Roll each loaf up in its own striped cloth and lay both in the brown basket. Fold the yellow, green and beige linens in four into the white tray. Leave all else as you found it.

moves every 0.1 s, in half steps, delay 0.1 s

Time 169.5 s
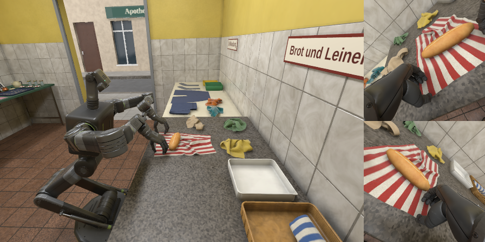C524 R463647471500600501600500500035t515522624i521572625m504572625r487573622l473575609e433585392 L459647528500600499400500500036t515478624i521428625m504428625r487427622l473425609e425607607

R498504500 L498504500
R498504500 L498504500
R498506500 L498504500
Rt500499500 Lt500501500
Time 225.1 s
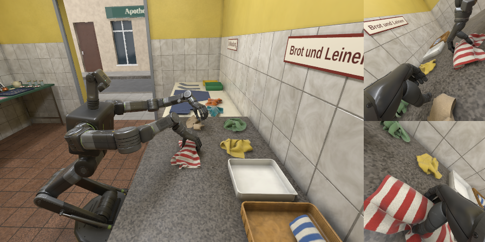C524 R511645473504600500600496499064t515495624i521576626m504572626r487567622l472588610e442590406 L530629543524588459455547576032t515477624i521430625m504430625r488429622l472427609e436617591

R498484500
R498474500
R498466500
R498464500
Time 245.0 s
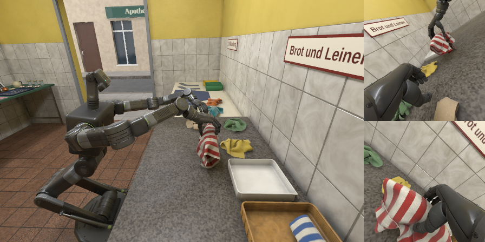C524 R536609453536593501593464504062t515498624i521578625m504574626r487570622l472571610e436581399 L529624542524588459455547576032t515477624i521430625m504430625r488429622l472427609e436614591

R508486465500504480500
R510488463500504480500
R510488463500504480500
R510486463500504480500
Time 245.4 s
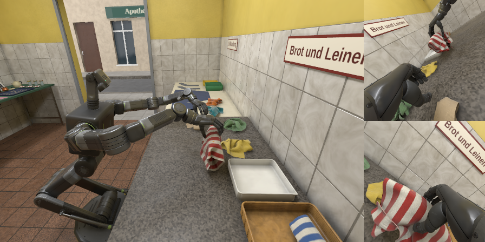C524 R539607445549587500587451501062t515498624i521578625m504574626r487570622l472571610e433584393 L529624542524588459455547576032t515477624i521430625m504430625r488429622l472427609e436614591

R508486463500502480500
R508488465500502480500
R508488467500504480500
R509488471500504482500
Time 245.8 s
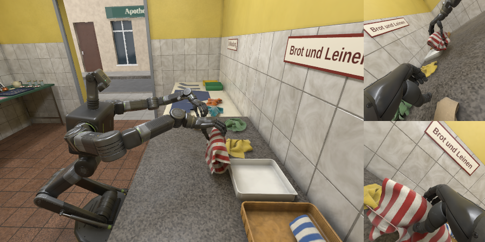C524 R542604438561579499579439499062t515498624i521578625m504574626r487570622l472571610e431587388 L529624542524588459455547576032t515477624i521430625m504430625r488429622l472427609e436614591

R506490479501502488500
R504492484501502492500
R499494492501502494500
R498496498
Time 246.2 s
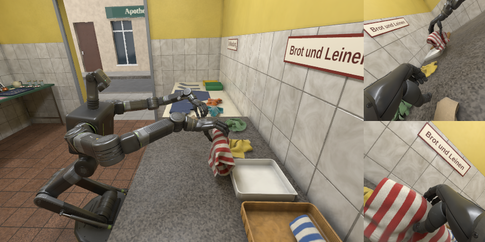C524 R543603434567574498574433497062t515498624i521578625m504574626r487570622l472571610e430590387 L530624542524588459455547576032t515477624i521430625m504430625r488429622l472427609e436614591

hold
hold
hold
hold
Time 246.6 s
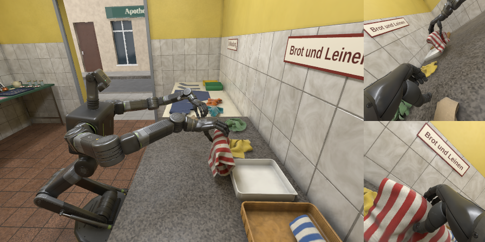C524 R544603434567574498574433497062t515498624i521578625m504574626r487570622l472571610e430590387 L530624542524588459455547576032t515477624i521430625m504430625r488429622l472427609e436614591

hold
R496496502
hold
hold
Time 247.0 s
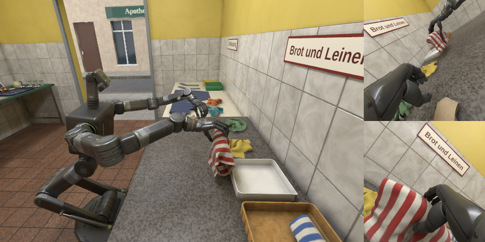C524 R543603434567574498574433497062t515498624i521578625m504574626r487570622l472571610e430590387 L530624542524588459455547576032t515477624i521430625m504430625r488429622l472427609e436614591

hold
hold
hold
hold
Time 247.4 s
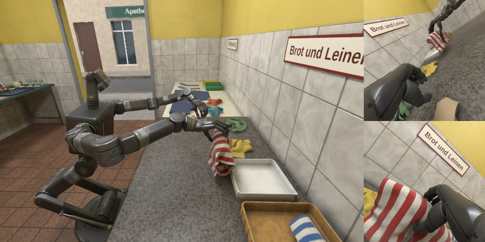C524 R543603434567574498574433497062t515498624i521578625m504574626r487570622l472571610e430590387 L530624542524588459455547576032t515477624i521430625m504430625r488429622l472427609e436614591

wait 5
R487492511500500502500
R474484519500498504500
R461476530499498508500
R452474535499500510500
R447476540499498510500
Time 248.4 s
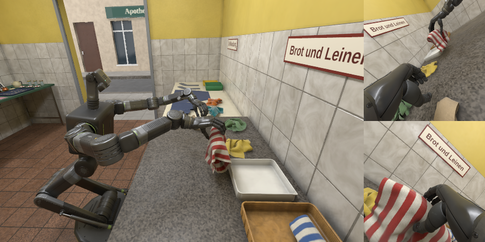C524 R538600438564577498577436498062t515498624i521578625m504574626r487570622l472571610e429586386 L530624542524588459455547576032t515477624i521430625m504430625r488429622l472427609e436614591

R447476540501498510500
R447478538501498510500e495472508
R447478540499498510500
R447480540499500512500
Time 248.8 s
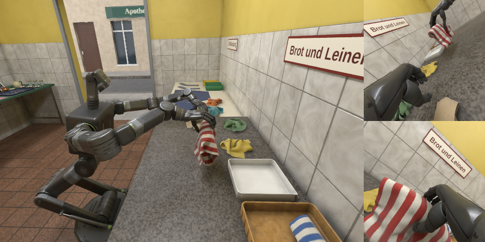C524 R526596447558581499581442499062t515498624i521578625m504574626r487570622l472571610e427581387 L529624542524588459455547576032t515477624i521430625m504430625r488429622l472427609e436614592

R447480538499500512500
R445482538501498510500
R445486540501498510500
R445486540499498510500
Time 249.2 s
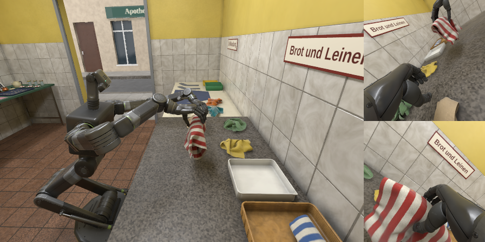C524 R515593455552586500586448499062t515498624i521578625m504574626r487570622l472571610e427576389 L529624543524588459455547576032t515477624i521430625m504430625r488429622l472427609e436614592

R447488540499498512500
R447490538501500512500
R445494538501500510500
R444494538499498510500
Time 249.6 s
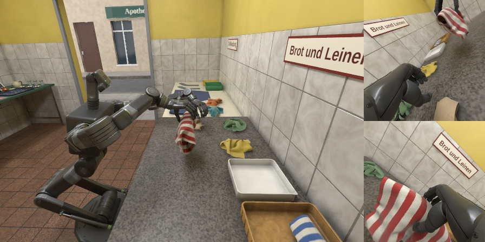C524 R504592464545590500590455500062t515498624i521578625m504574626r487570622l472571610e427572392 L529624543524588459455547576032t515477624i521430625m504430625r488429622l472427609e436614592

R444496538499498510500
R445498538501498510500e500476518
R445498538501498510500
R444498538499498510500
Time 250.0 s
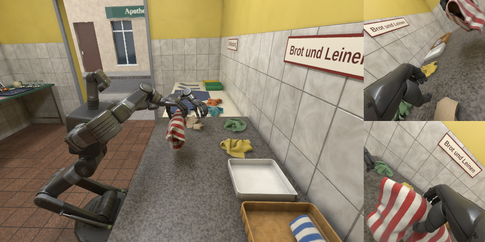C524 R492592472538592500592462501062t515498624i521578625m504574626r487570622l472571610e427567396 L530624543524588459455547576032t515477624i521430625m504430625r488429622l472427609e436614591

R446500536499498510500
R444502538501498510500
R446502536501498510500
R448502535499498510500
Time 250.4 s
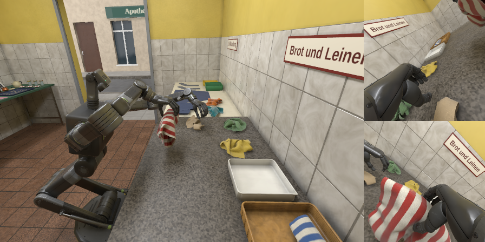C524 R480593480531595501595469503062t515498624i521578625m504574626r487570622l472571610e428563401 L529624543524588459455547576032t515477624i521430625m504430625r488429622l472427609e436614591

R455502529499498508500
R463504522499498506500
R474502515
R485500506500500502500
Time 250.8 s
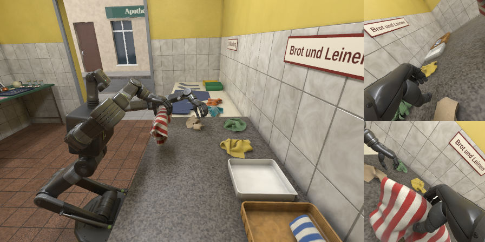C524 R471594486527596500596473504062t515498624i521578625m504574626r487570622l472571610e428560406 L529624543524588459455547576032t515477624i521430625m504430625r488429622l472427609e436614591

hold
hold
hold
hold
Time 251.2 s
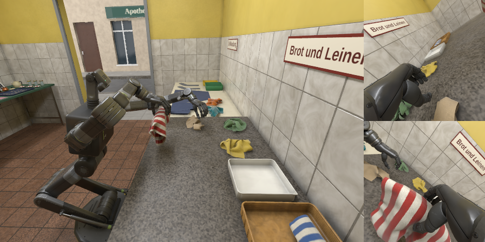C524 R470594486526596500596474504062t515498624i521578625m504574626r487570622l472571610e428560406 L529624543524588459455547576032t515477624i521430625m504430625r488429622l472427609e436614591

hold
R498498498
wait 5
R500508498502500504500
R504520498501500506500
R508534497501500508500
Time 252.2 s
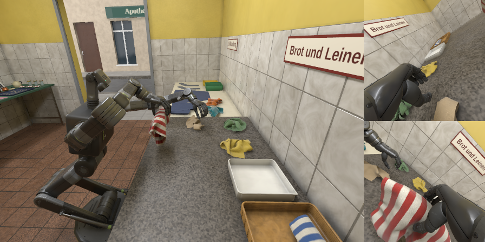C524 R471596486524597501597476504062t515498624i521578625m504574626r487570622l472571610e429562406 L529624543524588459455547576032t515477624i521430625m504430625r488429622l472427609e436614591

R512540497501500510500
R516544498501500512500
R520542498501500512500
R524540499499500512500e515520506
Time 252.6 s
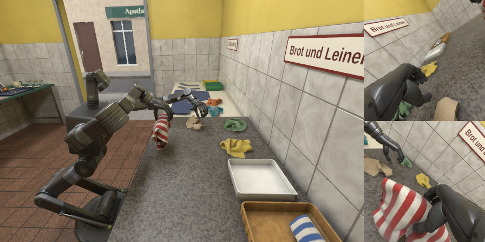C524 R474605486517599501599483504062t515498624i521578625m504574626r487570622l472571610e433567405 L529624543524588459455547576032t515477624i521430625m504430625r488429622l472427609e436614591

R528536501499500512500e515518508
R532534502501500510500e515520508
R534532500501500510500
R538528498499500510500
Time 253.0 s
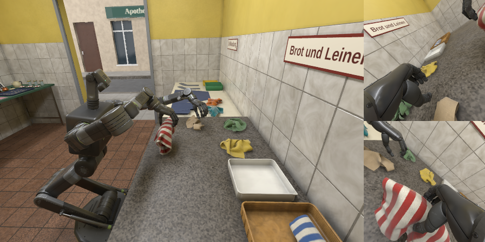C524 R480613487508600501600492504062t515498624i521578625m504574626r487570622l472571610e436571407 L529624543524588459455547576032t515477624i521430625m504430625r488429622l472427609e436614591

R540526500499500508500
R540526500501500508500
R540526500501500508500
R540524500499500508500
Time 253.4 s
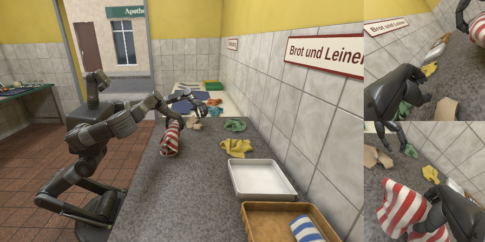C524 R489620487501600501600499504062t515498624i521578625m504574626r487570622l472571610e439575410 L529624543524588459455547576032t515477624i521430625m504430625r488429622l472427609e436614592

R540524498499500508500
R538524500501500510500
R538526500501500510500
R540526498499500510500
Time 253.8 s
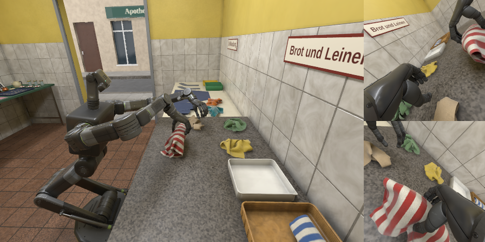C524 R498626487493600500600507504062t515499624i521578625m504574626r487570622l472571610e443580414 L529624543524588459455547576032t515477624i521430625m504430625r488429622l472427609e436614592

R540526500499500510500
R542526501501502510500
R540524500501502510500
R538522498499500510500
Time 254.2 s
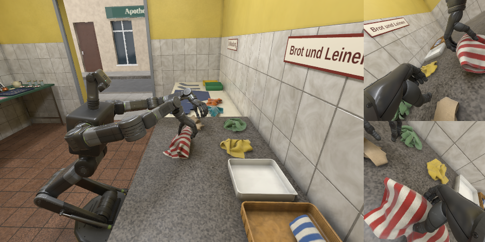C524 R507632488485599500599515503062t515499624i521578625m504574626r487570622l472571610e446585420 L530624543524588459455547576032t515477624i521430625m504430625r488429622l472427609e436614592

R532518500499500508500
R524512499499500506500
R518508500500500504500
hold
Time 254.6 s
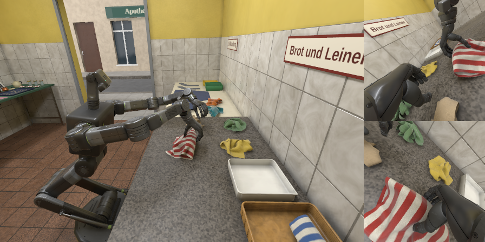C524 R514636488479598499598521504062t515499624i521578625m504574626r487570622l472571610e448588426 L530624543524588459455547576032t515477624i521430625m504430625r488429622l472427609e436614592

R500500498
hold
hold
hold
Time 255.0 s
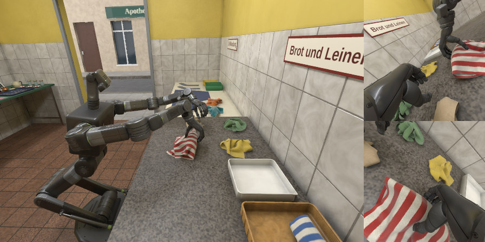C524 R514637488479598499598521504062t515499624i521578625m504574626r487570622l472571610e448588427 L530624543524588459455547576032t515477624i521430625m504430625r488429622l472427609e436614592

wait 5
R500496498
R504500498502500502500
R506504501
R508504499500500504500
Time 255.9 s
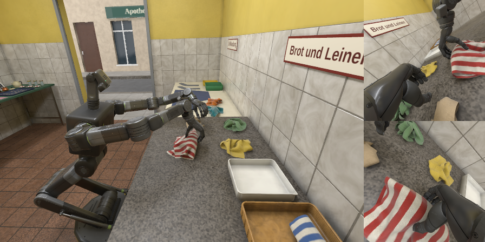C524 R515637488478598500597522504062t515499624i521578625m504574626r487570622l472571610e449589428 L529624543524588459455547576032t515477624i521430625m504430625r488429622l472427609e436614592

R508504499
R506504499500500502500
R506504499500500502500
R508504499500500502500
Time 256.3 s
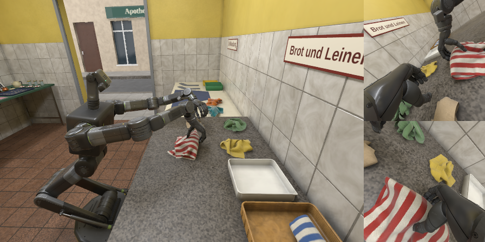C524 R517639488476597499597524504062t515499624i521578625m504574626r487570622l472571610e449590430 L530624543524588459455547576032t515477624i521430625m504430625r488429622l472427609e436614592

R508504499500500504500
R508504499
R506504499502500502500
R506504497502500502500
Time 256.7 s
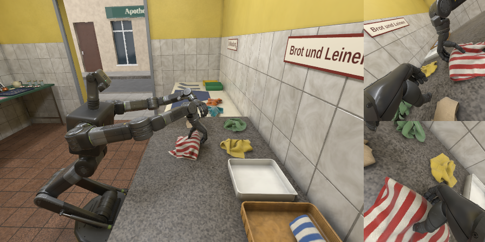C524 R519640488474596499596526504062t515499624i521578625m504574626r487570622l472571610e450591433 L530624543524588459455547576032t515477624i521430625m504430625r488429622l472427609e436614592

R508504497500500504500
R508504499
R508504501500500502500
R508502499500500502500
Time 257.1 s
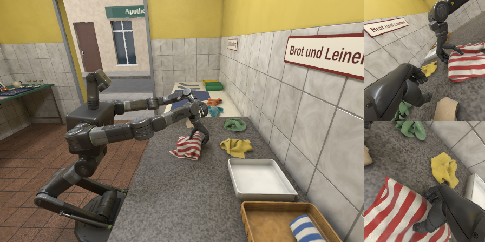C524 R521642488471596499596529504062t515499624i521578625m504574626r487570622l472571610e450593437 L530624543524588459455547576032t515477624i521430625m504430625r488429622l472427609e436614592

R506502499500500502500
R504502496500500502500
R502502498
hold
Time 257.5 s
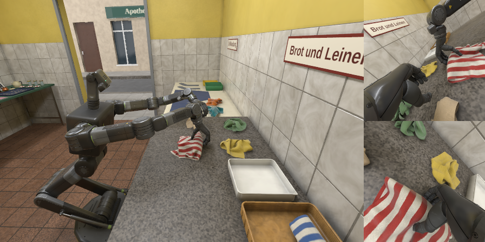C524 R523643488470595499595530504062t515499624i521578625m504574626r487570622l472571610e450594441 L530624543524588459455547576032t515477624i521430625m504430625r488429622l472427609e436614592

hold
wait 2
R496496498
R494496495
hold
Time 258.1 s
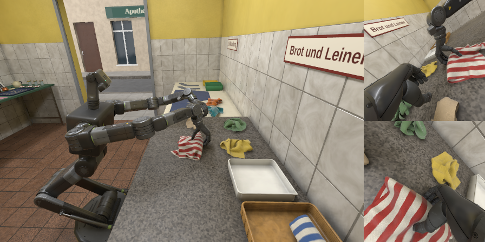C524 R523643488470595499595530504062t515499624i521578625m504574626r487570622l472571610e450594441 L530624543524588459455547576032t515477624i521430625m504430625r488429622l472427609e436614592

hold
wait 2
Rt500515501i499494499m500495499r500500499l500501500
Rt500510501i500502500m500504500r500508501l500507500
Rt500503501i500512501m500516500r500519500l500520499
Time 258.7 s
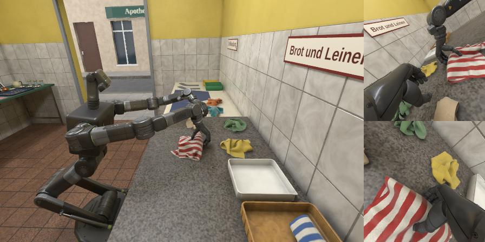C524 R523643488470595499595530504062t515499624i521578625m504574626r487571622l472572610e450594440 L530624543524588459455547576032t515477624i521430625m504430625r488429622l472427609e436614592

Rt500499500i500516500m500519499r501518501l499522497
Rt500495500i500514500m500517499r500517499l501514497
Ri500507499m500508499l500506498
Rt500499500r500505499l500504498
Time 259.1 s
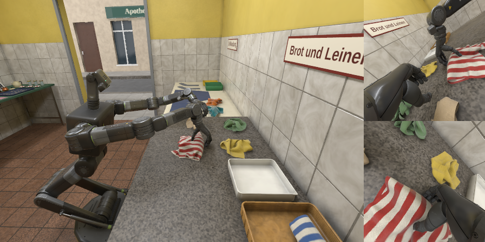C524 R523643488470595499595530504081t515499625i521595626m504595625r487593622l473593608e450594440 L529624543524588459455547576032t515477624i521430625m504430625r488429622l472427609e436614592

hold
hold
hold
hold
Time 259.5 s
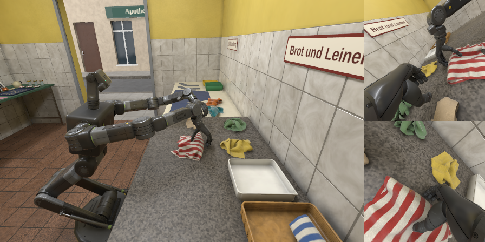C524 R523643488470595499595530504082t515499625i521596625m504595625r488596622l472596606e450594440 L529624543524588459455547576032t515477624i521430625m504430625r488429622l472427609e436614592

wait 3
R498476498500500498500
R498452498501500494500
R496426496501498490500
R491416489502496486500
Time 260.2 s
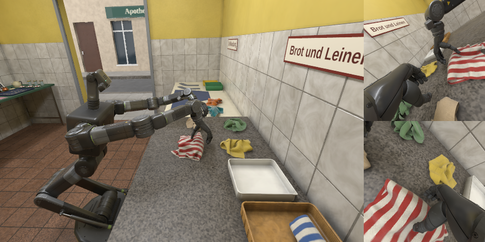C524 R523634488473596499596527504082t515499625i521596625m504595625r488596622l472596606e450589439 L530624543524588459455547576032t515477624i521430625m504430625r488429622l472427609e436614592

R477424467502492482500
R460442443502488480500
R450458424502488482500
R446470422502488486500
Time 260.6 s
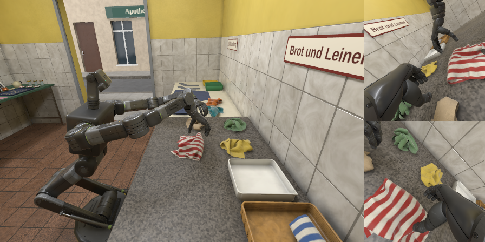C524 R517622478487599499598513512082t515499625i521596625m504595625r488596622l472596606e445582418 L529624543524588459455547576032t515477624i521430625m504430625r488429622l472427609e436614592

R444480421502488486500
R444490421504486486500e449502394
R444494419503484488500
R445498417503484490500
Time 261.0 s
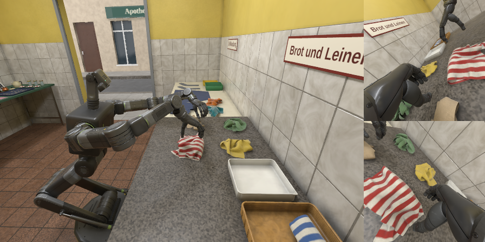C524 R507619461498600500598502522082t515499625i521596625m504595625r488596622l472596606e434582394 L529624543524588459455547576032t515477624i521430625m504430625r488429622l472427609e436613591

R446502420503484492500
R448502420503484492500
R452502426503486492500
R457502435503488492500
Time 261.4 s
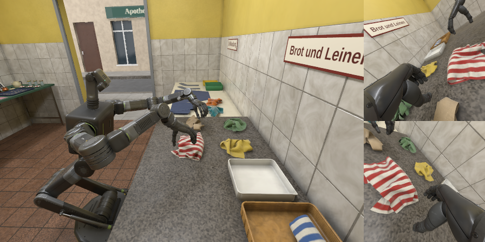C524 R496620444504600502594495532082t515499625i521596625m504595625r488596622l472596606e419589377 L529624542524588459455547576032t515477624i521430625m504430625r488429622l472427609e436613591

R465502450501490494500
R476500465500492496500
R486500482
hold
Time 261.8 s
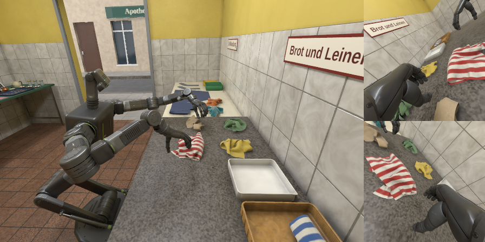C524 R491620435508600504592492538082t515499625i521596625m504595625r488596622l472596606e411592370 L529624542524588459455547576032t515477624i521430625m504430625r488429622l472427609e436613591

hold
hold
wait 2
R500496502
hold
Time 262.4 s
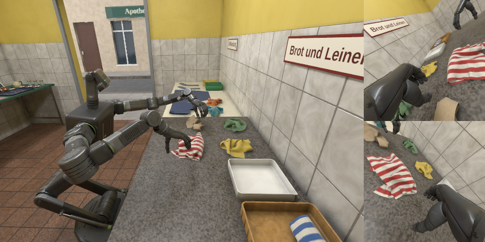C524 R491620436507600504592492538082t515499625i521596625m504595625r488596622l472596606e411592370 L529624542524588459455547576032t515477624i521430625m504430625r488429622l472427609e436613591

hold
R498498502
hold
R498498504t500501499i500496500m500497500r500498500l500489503 L496498500t500503500i500497500m500497500r500497500l500497500
R492498519500504500500t500507499i500491500m500491500r500492500 L486498498502494502500t500509500i500491500m500492500r500491500l500492500
R484498536500510502500t500511500i500487500m500487500r500488500l500491502 L472498497505488507500t500512500i500488500m500489500r500488500l501492500
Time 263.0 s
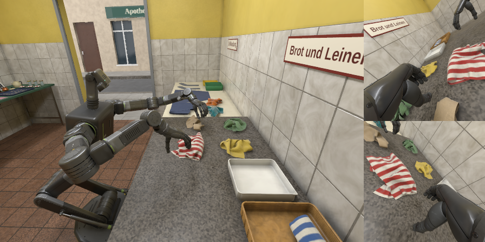C524 R491620436507600504592492537079t515500624i521593625m504594625r488594622l472590608e412592371 L529624542524588460455547576035t515478624i521428626m504428625r488428622l472425609e435614593

R478500556500514504500t500504500i500498500m500499500r500493500l500500501 L456498495509480511500t500509500l501493500
R474502570500518504500t500508500i500496500m500498500r500495500l500499500 L444500494509476513500i500496500r500496500l500495500
R472504573499522506500t500504500i500497500m500497500 L441500491511474513500
R472508573499524506500t500503500i500497500m500498500 L441500489511472513500
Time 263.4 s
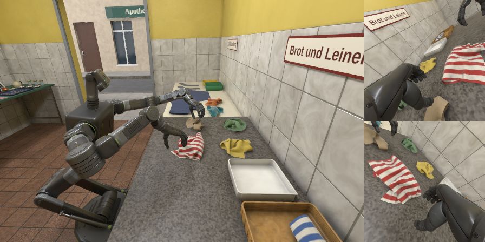C524 R487621449505600503596494526062t515509624i521585625m504587625r488584622l473586609e419588376 L520625541522592469440538570055t515488624i521418626m504418625r488417622l473416609e428613604

R474512570499526506500t500507500i500495500m500496500e545464551 L441500487511472513500e483488522
R475516566499526506500t500501500i500499500m500499500 L441500489508472515500e477472528
R478516558499526506500t500506500i500497500m500498500 L443500490508472515500e479462524
R478522552499526506500t500497500i500501500 L443500492510472515500
